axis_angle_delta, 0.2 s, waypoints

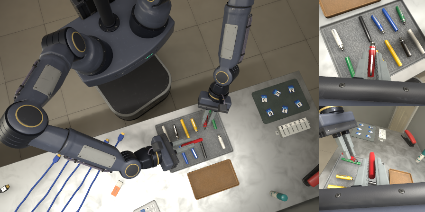R 571 -44 187, 28 90 -33, 93 -17 32, 11. L 543 76 97, 39 -48 -79, -73 -68 5, 12. Base. Camera 538 -151 1011, -16 12 -98, 58 81 0

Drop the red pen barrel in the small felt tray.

right position: 4.5 0.7 -1.2; rotation: -0.25 0.54 -0.80 9.8; gripper: 0.0
left position: 0.0 0.1 -1.1; rotation: 0.14 0.08 0.99 7.1; gripper: 0.0
base: 0.0 0.0 0.0
